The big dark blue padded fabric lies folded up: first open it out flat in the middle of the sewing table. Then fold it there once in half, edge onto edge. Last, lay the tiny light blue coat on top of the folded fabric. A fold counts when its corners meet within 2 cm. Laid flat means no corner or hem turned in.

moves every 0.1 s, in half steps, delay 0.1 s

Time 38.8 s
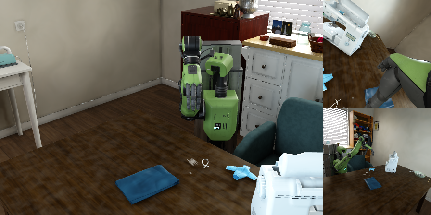C524 R532629550500600500494500400096t515488623i521606624m504606625r487607622e533639615

hold
R500498500
R500492500e500492500
R500484500e500488496
R500478500e500482496
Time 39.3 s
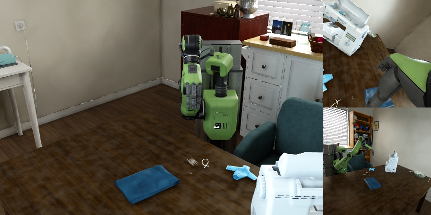C524 R532627550500600500494500400096t515488623i521606624m504606625r487607622e533638616

R500474500e500474498
R500466500e500466500
R500458500e500454506
R500452500e501438522
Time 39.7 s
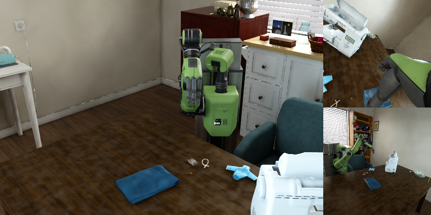C524 R532621550500600500494500400096t515488623i521606624m504606625r487607622e533632616

R500448500e503424538
R500448500e501436522
R500452500e500454502
R500456496e500458498
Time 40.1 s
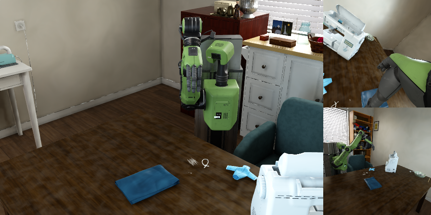C524 R532610550500600500494500400096t515488623i521606624m504606625r487607622e534618621

R500454498e500454504
R502452500e500456502
R502450500e500454504
R500454498e500454504
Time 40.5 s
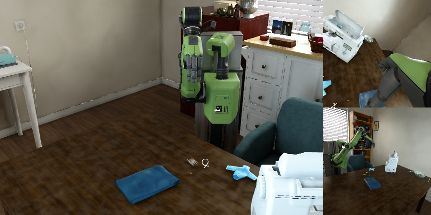C524 R532600550500600500494500400096t515488623i521606624m504606625r487607622e534608621

R500452500e500456502
R500454498e500456500
R500458498e500462494
R500456498e500460496
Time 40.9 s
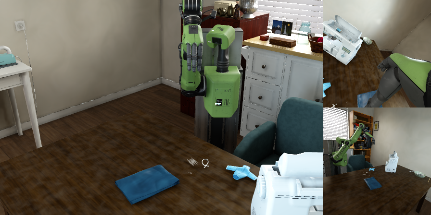C524 R532590550500600500494500400096t515488623i521606624m504606625r487607622e534598621

R500454498e500456502
R500452500e500454504
R500452500e500454502
R500452500e500454502
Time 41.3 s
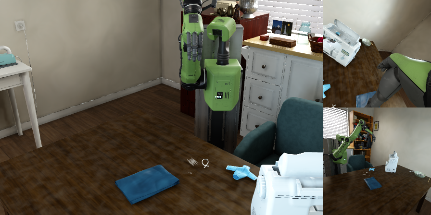C524 R532580550500600500494500400096t515488623i521606624m504606625r487607622e534588621

R500452500e500456502
R500454500e500456500
R500454498e500456500
R500456498e500458498
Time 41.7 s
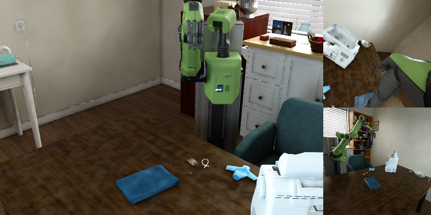C524 R532570550500600500494500400096t515488623i521606624m504606625r487607622e534578621

R500454498e500456502
R500454500e500458498
R502454500e500458498
R502456498e500458498
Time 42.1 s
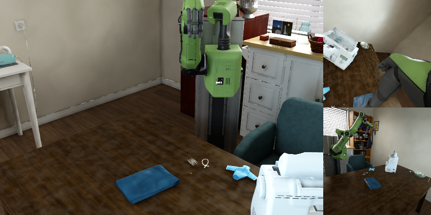C524 R532560550500600500494500400096t515488623i521606624m504606625r487607622e534568621

R500452500e500454502
R500452500e500456502
R500452500e500456502
R500454498e500456500
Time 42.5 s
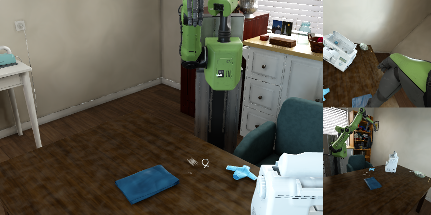C524 R532550550500600500494500400096t515488623i521606624m504606625r487607622e534558621

R500456498e500462494
R500462500e499480474
R500470500e499496462
R500480498e499492478
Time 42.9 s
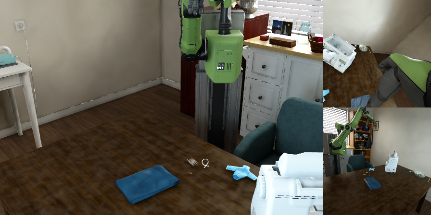C524 R532541550500600500494500400096t515488623i521606624m504606625r487607622e533550618

R500486500e500486496
R502490502e500488502
Re500494502
hold
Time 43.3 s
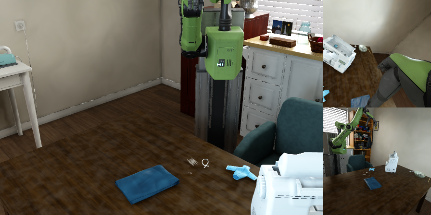C524 R532538550500600500494500400096t515488623i521606624m504606625r487607622e533549615

hold
R493512482498500500500t500501500i500499500m500499500r500499500
R487530466t500502501i500498501m500497500r500497500
R481558451502502500500t500509502i500494501m500495500
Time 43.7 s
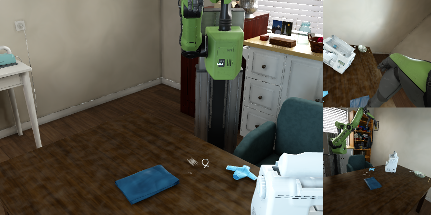C524 R531540547500600499494499400096t515489623i521605624m504606625r487606622e533550614

R474580441504502500500t500503501i500497501r500497500
R470592441506502500500m500498500
R471592449506504500500t500499500i500499500r500497500
R473594455506504500500t500506501i500496501m500499500
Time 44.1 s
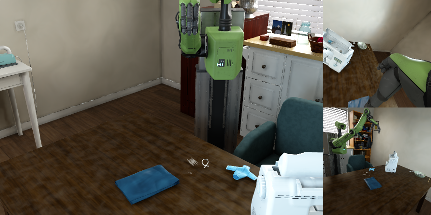C524 R526558535500600503493503400094t515492624i521601625m504601625r488602622e530563604

R473596459506502500500t500503500i500497500m500497500r500497500
R473598461506502502500t500506501i500497500r500497500
R471598463504504502500t500515502i500491501m500494500r500496500
R471600469504504502500t500499500i500501500m500499500
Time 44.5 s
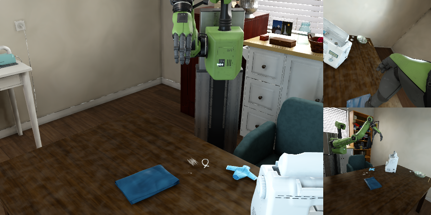C524 R520579526500600507490507401084t515498625i521596626m504599625r488598622e527580596

R471602473504502504500t500507500i500497500m500497500r500496500
R471602477502502504500t500493498i500502499m500497500
R471604481502504504500t500497498i500499499m500495500r500496500
R472606487500504506500t500498498i500498499
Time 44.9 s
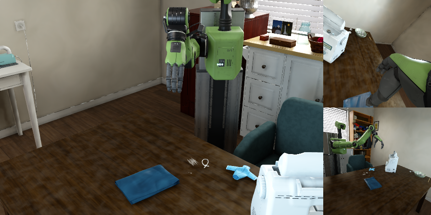C524 R513602520498600509488509401077t515502625i521594626m504594625r488594622e523598593

R472604491500502506500t500502500i500497500m500496500r500496500
R472606495500502506500t500503500m500498500
R472604499500502508500t500513501i500493501m500495500r500496500
R472606505500500508500t500502500i500499500m500499500
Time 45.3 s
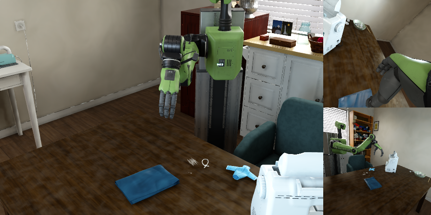C524 R507625519493599510485508401072t515503625i521591626m504590625r488590622e520618593

R472604509498500508500t500511500i500494500m500496500r500496500
R472604513498500510500t500499499i500500499m500497500
R473604519498500510500t500502500i500497500m500495500r500496500
R475604523496498512500t500502500i500499500m500499500
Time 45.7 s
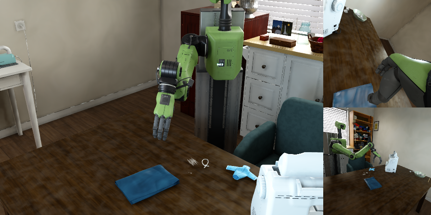C524 R500648521486599509485507401060t515511625i521586625m504586625r488586622e517637598

R477604529494498512500t500511499i500494500m500498500r500496500
R477602535494496512500t500501500i500498500m500497500
R479596541494494514500t500501500i500496500m500495500r500495500
R481586543494494514500t500499500i500496500m500495500r500497500
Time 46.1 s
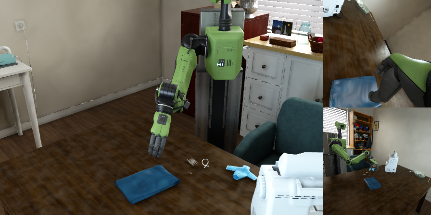C524 R495671527477597504487501401052t515515624i521582626m504582625r488581622e515657610

R487574540494494512500t500508499m500499499r500497500
R491554532494494510500t501519497i500491499m500496499
R495538524496496506500t500503500i500497500m500498500
R498518512t500494501i500501500
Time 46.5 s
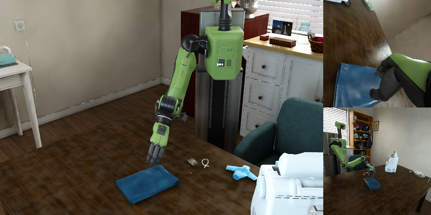C524 R492685535468595499491496400034t516527623i521575625m504578625r488578622e512671624

Ri500503500
R500500500500500500500
Rt500498500
R500502498
R498508492
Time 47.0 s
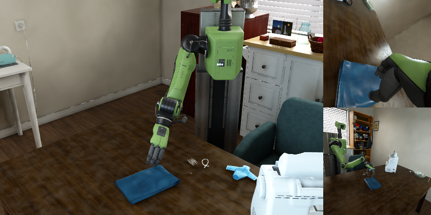C524 R492687536468595498491495400044t515518624i521577625m504577625r488578622e512673627

R494516484
R491528476
R489538474
R491546478500500498500
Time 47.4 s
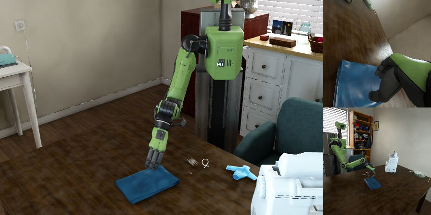C524 R490690533468595498492495400045t515517624i521577625m504577625r488578622e512672625

R494548484
R496544490
R498540496
R500532500500500498500
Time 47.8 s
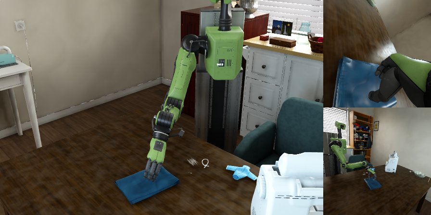C524 R489700529469595498492496400045t515517624i521577625m504577625r488578622e513672624

R502522502
R502510502
R500508502
hold
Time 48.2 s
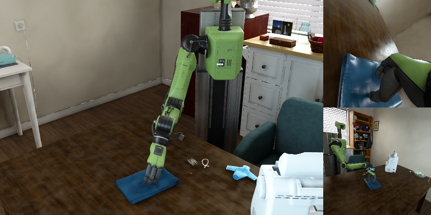C524 R489704529470595498492495400044t514518624i521577625m504577625r488578622e513672625

hold
R490506500500504498500t502499500
R478506501500510498500
R468506503500512496500
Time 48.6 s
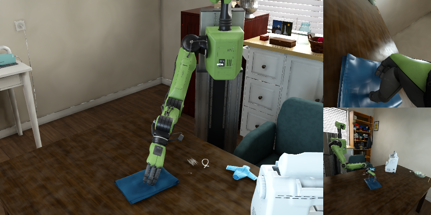C524 R488704529470596499489495401045t515517624i521577625m504577625r488578622e513672625

R464506503500516496500t501499501i501500501
R460506503500518494500
R454506503500520494500
R450506503500520494500
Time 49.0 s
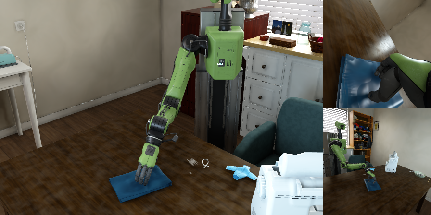C524 R480704529474597501478495403045t515517625i522576626m504577625r488578622e510670624

R448508505500520494500
R448506505500522494500t500499500i499500500
R448506505498522492500
R450506505498522494500
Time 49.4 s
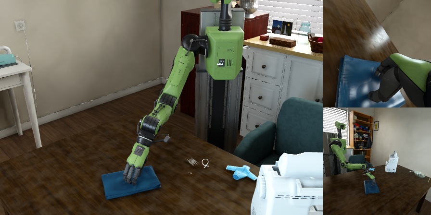C524 R470704530480598504463496407045t516516625i521576626m504577625r488578622e505666622

R452506505498520494500i500501499
R456506505498518494500
R458506505498516496500i500502500
R464506505498514496500i500502500
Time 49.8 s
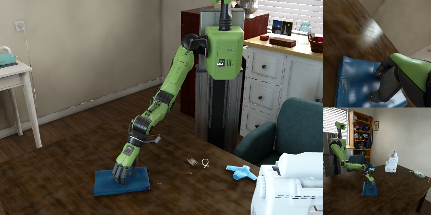C524 R461704531485599505450497414046t515516625i521576625m504577625r488578622e501661620

R472504505498512496500
R484492502t500501499
R494480498t499500499i500502500
R506472488502492504500
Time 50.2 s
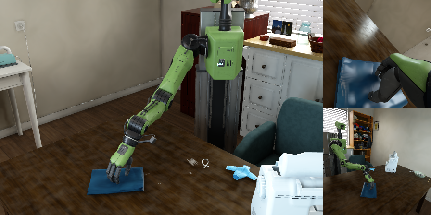C524 R457703531487599505444497417046t516516624i521577625m504577625r488578622e499658619

R515470480504482508500t500498500m500501500r500501500
R519480479504476510500
R519490481506474514500i500501500m500502500r500502500
R517496481506472514500
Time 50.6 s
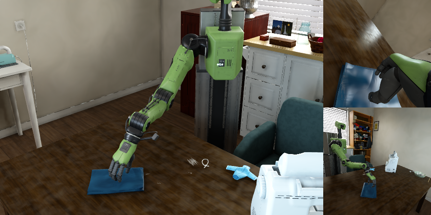C524 R459698527481598506456497410048t515515624i521578625m504578625r488579622e501656616

R517498481504472516500t500498500i500502500m500502500r500502500
R518498483504472516500m500502500
R518500485504472516500t500498500i500502500m500502500r500502500
R516500488502476516500
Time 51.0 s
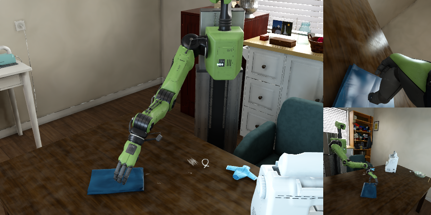C524 R463697523468595505476497403052t515513624i521580625m504580625r488581622e503656615

R514500488502480514500t500499500m500501500
R510500492502484510500r500501500
R508500494500490508500
R504500496500494504500
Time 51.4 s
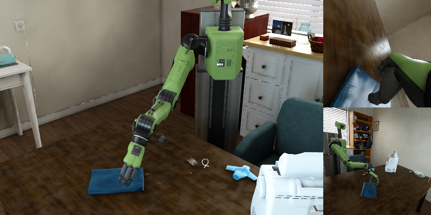C524 R465697521459591501491497400054t515512624i521581625m504582625r488582622e505657615

hold
hold
hold
R506508496
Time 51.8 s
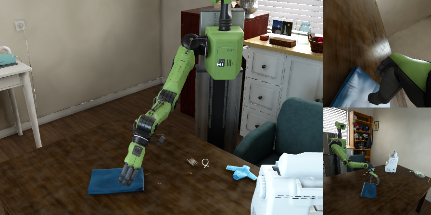C524 R465697521458591500493497400054t515512624i521581625m504582625r488582622e505658615

R510516492500498498500
R510524490
R508530492500498498500
R504526496
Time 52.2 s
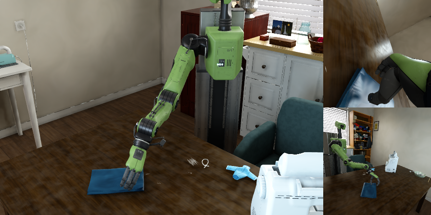C524 R467701519459591500494497400054t515512624i521581625m504582625r488582622e506657613

R502518500t500502500i500499500r500499500
R500510502t500501500m500499500
R500504506t500503500i500497500m500496500r500496500
R500504508498500502500t501508500i500496500m500498500r500494500
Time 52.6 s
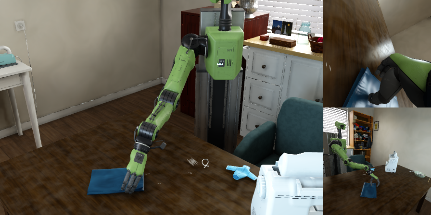C524 R467704519459591499494497400052t514513624i521580625m504581625r488581622e507657613

R500504508t501503500m500497500r500497500
R500504508t501505500i500497500r500495500
R500504506t502516497i500491499m500494499r500496500
R500504506t501503500i500496500m500495500
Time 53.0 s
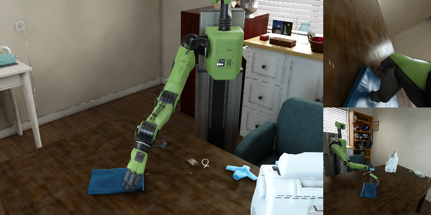C524 R467705520458591499494496400042t514520624i521576625m504577625r488575622e507659615

R500502506498500502500t501501501i500497500m500496500r500496500
R500502506t501498502i500498501m500496501
R500502508498500500500t501504500i500497500m500499500r500496500
R500504508498500500500t503518495i500489497m500494498r500496500
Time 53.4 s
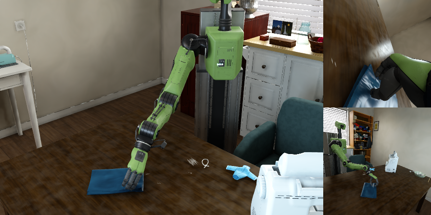C524 R467704522458591498494495400030t514525624i521571625m504571625r488571622e506661617

R500504508498500502500t504530489i499482495m500490497r500495500
R500502506496500502500t504528489i499483495m500490497
R500502506i500488497m500492499r500496500
R500500508t502514494i500487496m500494499r500496500
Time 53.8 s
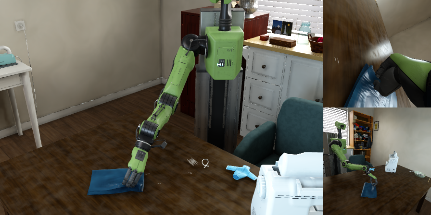C524 R467705523457590496494493400001t516546618i520560623m504563623r488565622e506664620

R500500508t502515494i500486496m500494499r500495500
R500502506t502516492i499485495m500493498r500495500
R500500506t502517491i499484494m500491497r500496500
R500500506t502518491i499483493r500497500
